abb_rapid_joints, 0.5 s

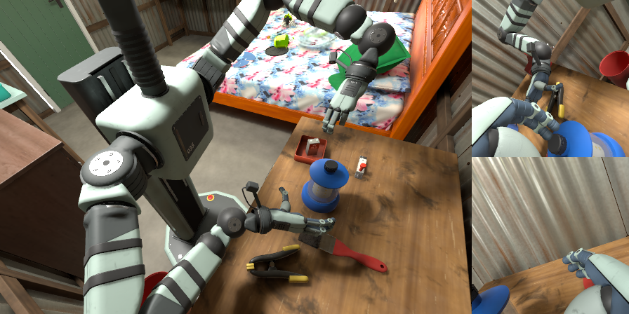R joints 81 55 56 137 -43 44 -43, 459 -53 904, 35 90 -26, 93 -37 0, 81, tips 13 -31 89, 18 110 90, 3 110 91, -10 111 88. L joints 142 27 30 88 4 -70 -99, 480 139 1011, 0 0 -100, 30 95 0, 44, tips 13 -10 105, 20 -67 105, 5 -68 105, -9 -34 56. Torso joints 635. Base. Camera 433 -351 1398, -31 59 -75, 93 36 -10
T_ROB_R: MoveAbsJ [81.1,55.3,56.4,136.9,-42.6,43.7,-43.0], vmax, fine, tool0;
T_ROB_R: g_MoveTo 80.6;
T_ROB_R: Set_thumb [12.5,-31.3,88.9];
T_ROB_R: Set_index [17.7,109.6,89.6];
T_ROB_R: Set_middle [3.5,110.3,91.2];
T_ROB_R: Set_ring [-10.4,111.1,87.9];
T_ROB_L: MoveAbsJ [142.4,27.2,30.0,87.8,4.2,-69.8,-98.9], vmax, fine, tool0;
T_ROB_L: g_MoveTo 44.3;
T_ROB_L: Set_thumb [12.9,-10.4,104.6];
T_ROB_L: Set_index [20.1,-67.2,105.1];
T_ROB_L: Set_middle [5.2,-67.6,105.2];
T_ROB_L: Set_ring [-8.7,-33.5,55.8];
Set_torso [634.9];
Set_base [0.0,0.0,0.0];

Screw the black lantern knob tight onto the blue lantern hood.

Stop;
